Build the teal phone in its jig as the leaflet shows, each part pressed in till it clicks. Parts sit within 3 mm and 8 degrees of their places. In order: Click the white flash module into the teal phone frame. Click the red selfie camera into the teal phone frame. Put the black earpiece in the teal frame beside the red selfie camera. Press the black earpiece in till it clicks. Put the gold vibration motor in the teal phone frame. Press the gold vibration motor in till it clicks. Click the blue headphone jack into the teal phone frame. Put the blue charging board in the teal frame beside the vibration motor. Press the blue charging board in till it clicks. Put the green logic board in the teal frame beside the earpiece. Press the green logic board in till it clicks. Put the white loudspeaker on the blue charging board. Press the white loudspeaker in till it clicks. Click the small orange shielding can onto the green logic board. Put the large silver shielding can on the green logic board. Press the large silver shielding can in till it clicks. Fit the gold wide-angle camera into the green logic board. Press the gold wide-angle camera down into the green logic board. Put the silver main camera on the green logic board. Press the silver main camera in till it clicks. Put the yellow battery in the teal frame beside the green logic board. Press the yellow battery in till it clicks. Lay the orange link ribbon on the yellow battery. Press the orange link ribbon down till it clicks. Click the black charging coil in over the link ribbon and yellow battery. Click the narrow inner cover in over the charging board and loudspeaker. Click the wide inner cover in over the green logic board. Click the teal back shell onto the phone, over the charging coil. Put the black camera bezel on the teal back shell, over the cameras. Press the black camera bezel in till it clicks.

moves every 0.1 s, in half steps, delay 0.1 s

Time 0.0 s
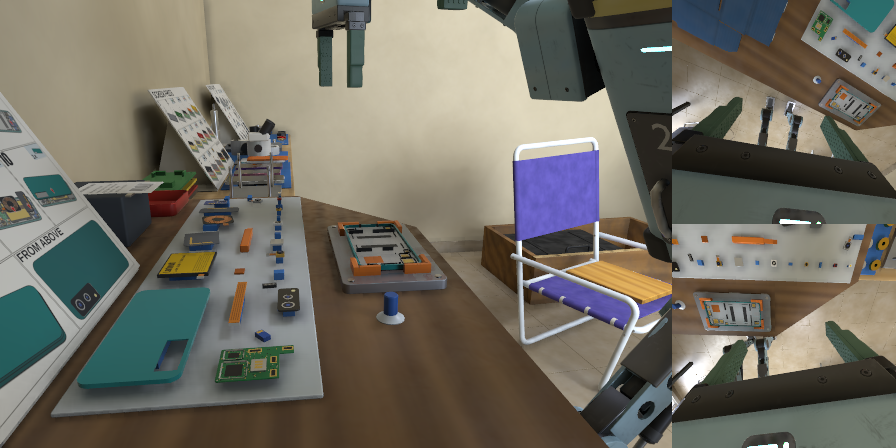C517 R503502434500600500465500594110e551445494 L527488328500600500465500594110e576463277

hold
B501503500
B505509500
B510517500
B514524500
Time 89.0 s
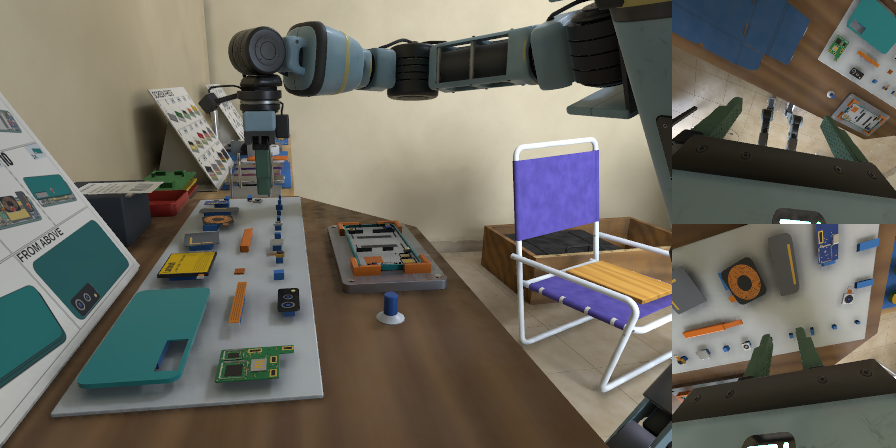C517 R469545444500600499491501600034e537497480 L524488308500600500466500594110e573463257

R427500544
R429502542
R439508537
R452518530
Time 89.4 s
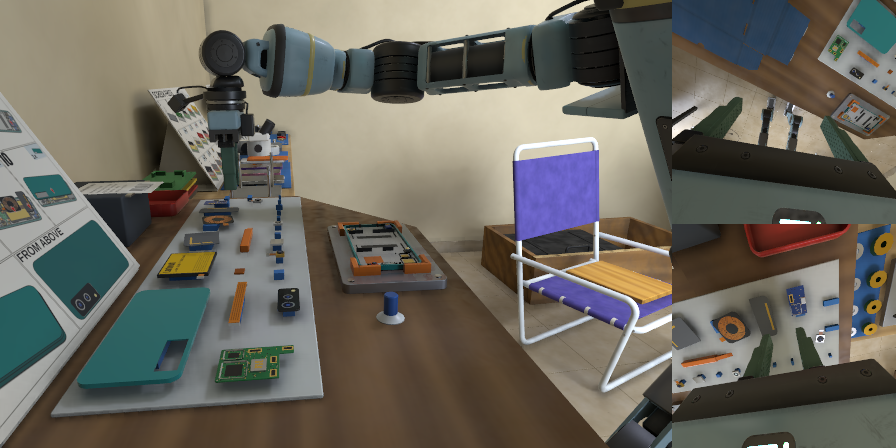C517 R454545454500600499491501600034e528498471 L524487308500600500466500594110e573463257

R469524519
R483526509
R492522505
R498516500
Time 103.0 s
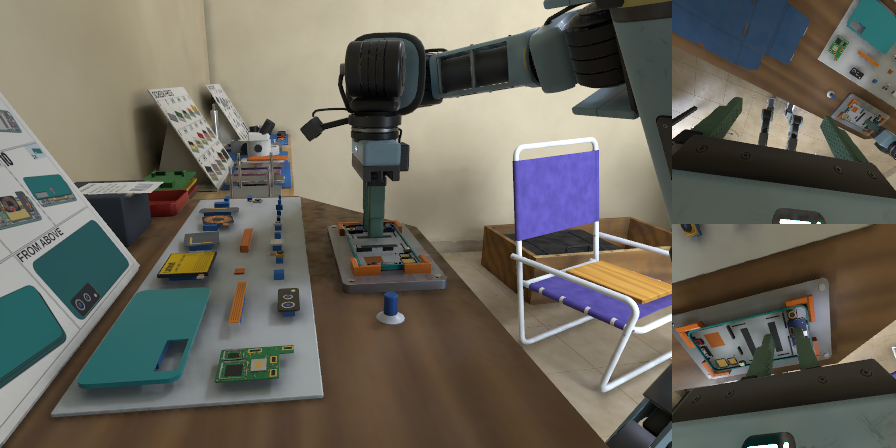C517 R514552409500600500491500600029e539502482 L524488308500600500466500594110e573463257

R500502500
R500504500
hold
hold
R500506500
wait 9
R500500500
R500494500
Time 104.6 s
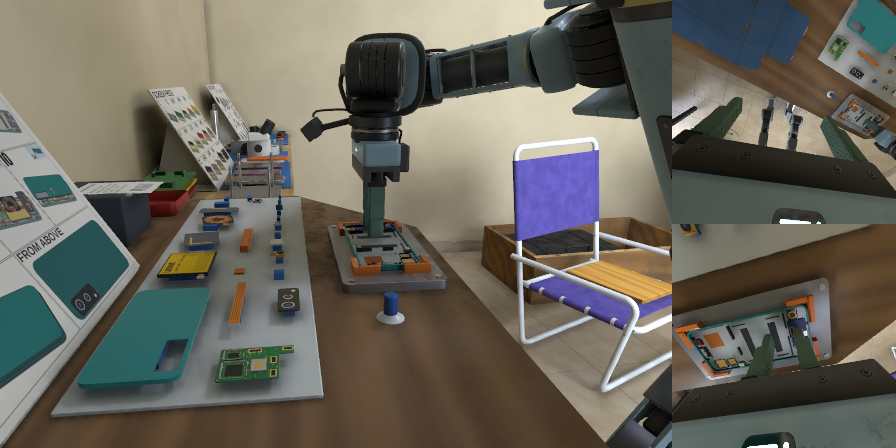C517 R514552409500600500491500600029e539502482 L524487308500600500466500594110e573463257

R500480498
R498468494500500500526
R492466481
R485472467
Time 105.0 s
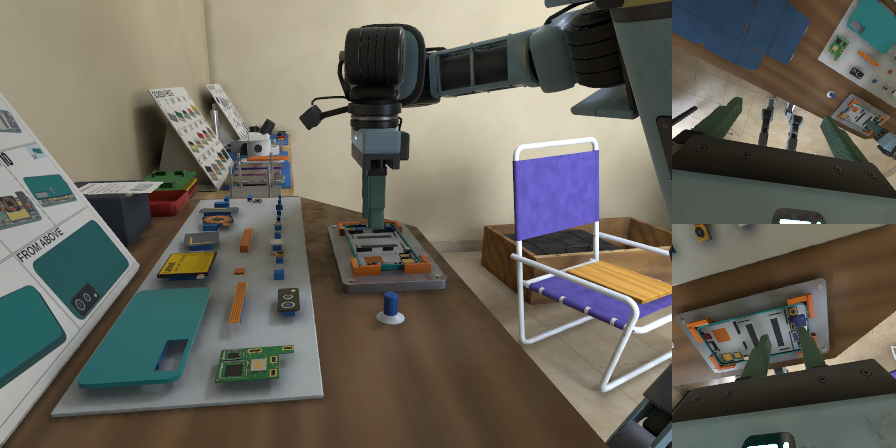C517 R513547408500600500491500600046e538501481 L524487308500600500466500594110e573463257

R478486448e456506450
R474496432
R472500426
R472502424
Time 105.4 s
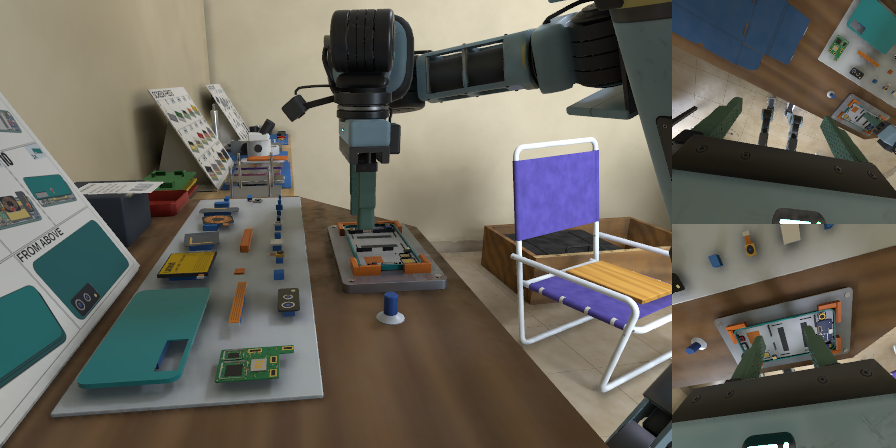C517 R508544395500600500491500600055e529502471 L524488308500600500466500594110e573463257

R472502424
R472500424
R472500424
R472500424
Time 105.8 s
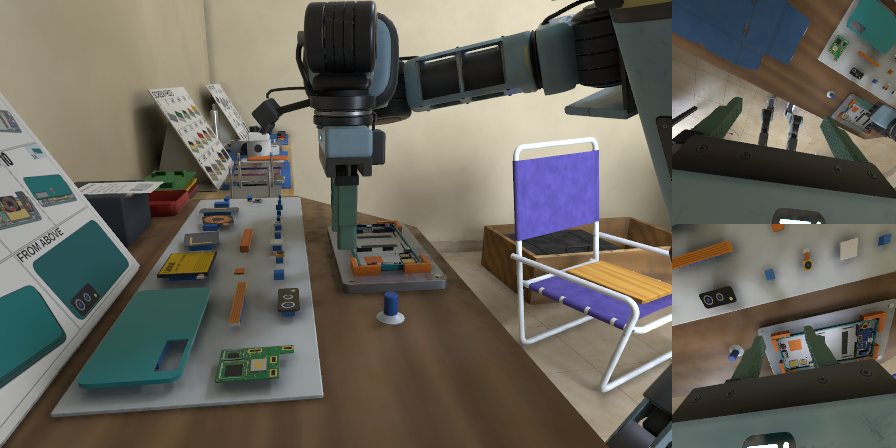C517 R503544381500600500491500600055e520506454 L524487308500600500466500594110e573463257

R472500424500498500500
R472500426
R472502426e484490429
R472502426
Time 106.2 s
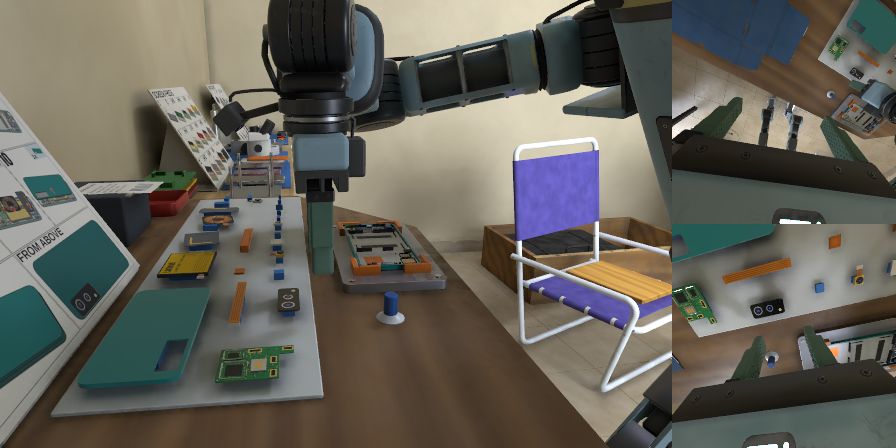C517 R496544364501600501490499600055e515506436 L524488308500600500466500594110e573463257

R470500426
R470500424
R470500424
R472502426
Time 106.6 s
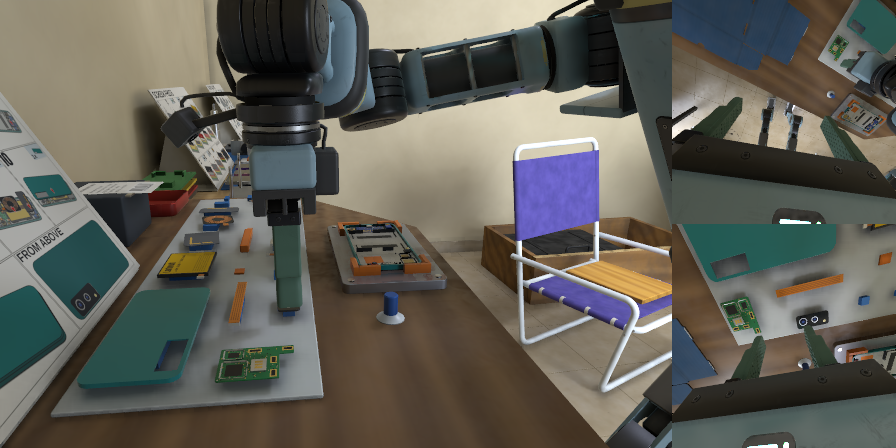C517 R489545345501600501490499599055e513504419 L524487308500600500466500594110e573463257

R475510438
R480518452
R488524471
R493526487
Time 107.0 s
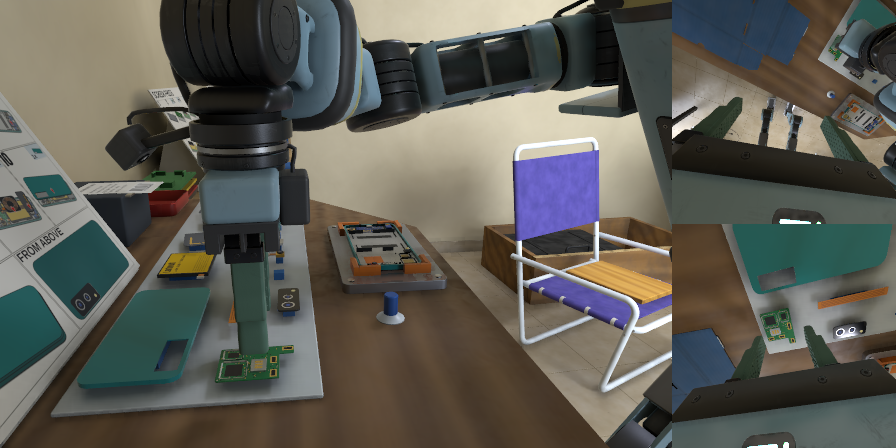C517 R484547333501600501490499599055e514502403 L524488308500600500466500594110e573463257

R498524494
R500516498
hold
R500502500
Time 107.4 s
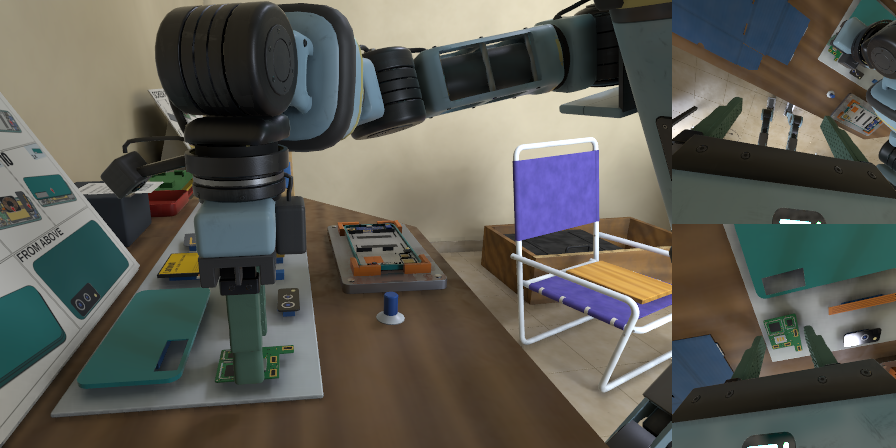C517 R484552331500600500490500599055e515504401 L524488308500600500466500594110e573463257

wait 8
R500502500
hold
R502504500
R502506500
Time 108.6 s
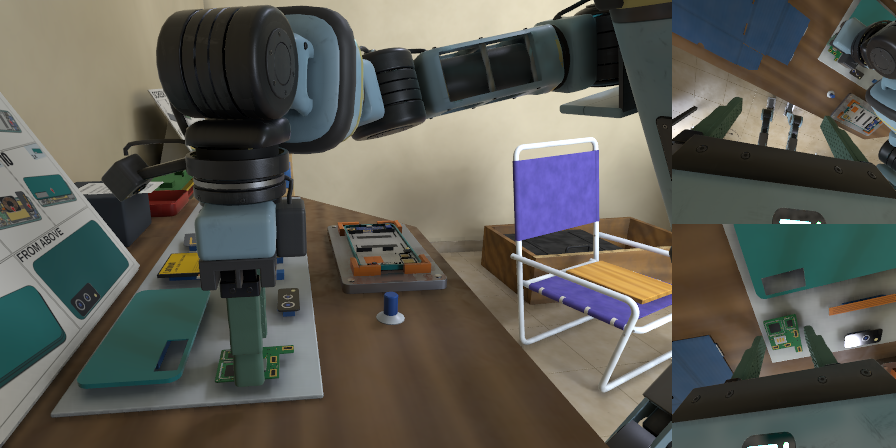C517 R484552331500600500490500599055e515505401 L524488308500600500466500594110e573463257

R500506500
R500506500
hold
R500502500
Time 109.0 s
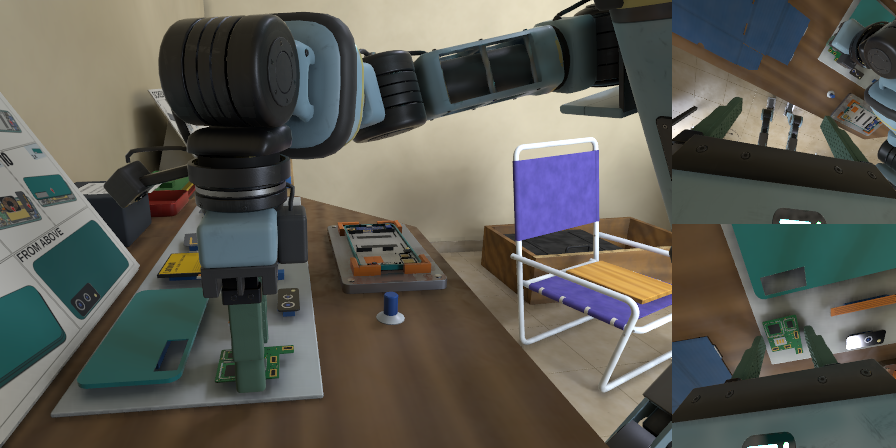C517 R484554331500600500490500599055e515505401 L524488308500600500466500594110e573463257

hold
R500502500
hold
R500500500
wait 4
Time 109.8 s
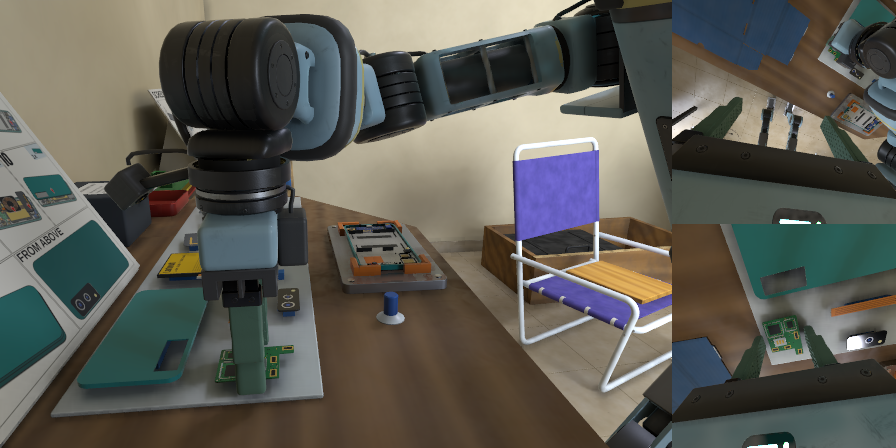C517 R484554331500600500490500599055e515506401 L524488308500600500466500594110e573463257

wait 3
R500500500500500500497
hold
R500500500500500500497
hold
R500500500500500500497
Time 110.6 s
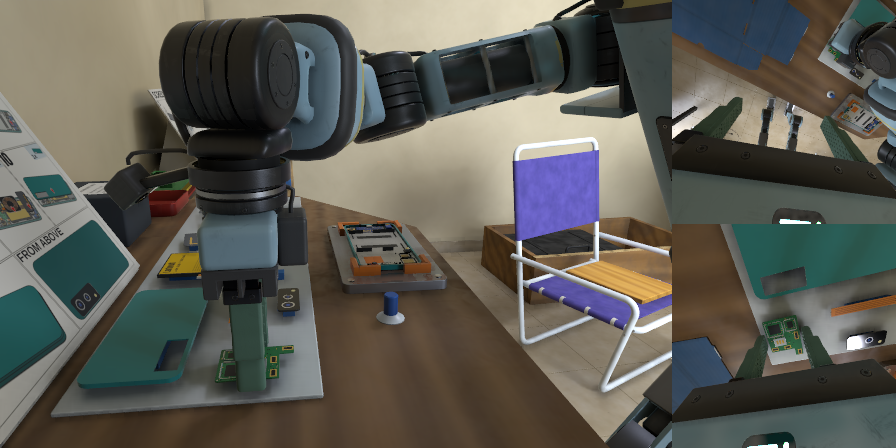C517 R484554331500600500490500599049e515506401 L524488308500600500466500594110e573463257

hold
R500500500500500500497
hold
R500500500500500500497
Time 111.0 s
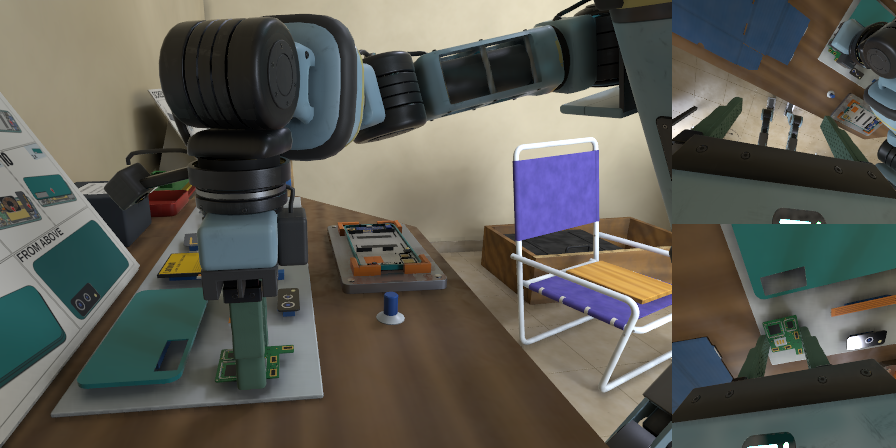C517 R484554331500600500490500599044e515506401 L524488308500600500466500594110e573463257

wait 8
R500494500
R500486500
R500476502
R502470506
